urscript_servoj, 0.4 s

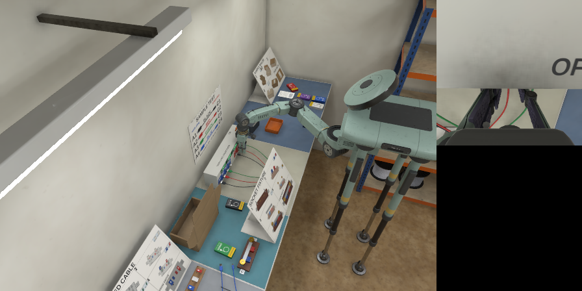R joints 41 99 -87 90 100 -93 49, 776 40 55, -1 0 -100, 1 -100 0, 32. Torso joints 602. Base. Camera 232 1380 1517, 34 -63 -70, -91 -41 -8
servoj([0.7201, 1.7326, -1.5230, 1.5651, 1.7412, -1.6262, 0.8481])
rq_move(188)
set_torso([0.602])
set_base([0.000, 0.000, 0.0000])

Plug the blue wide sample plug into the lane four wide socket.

servoj([0.7242, 1.7696, -1.4738, 1.5556, 1.7779, -1.6757, 0.8814])
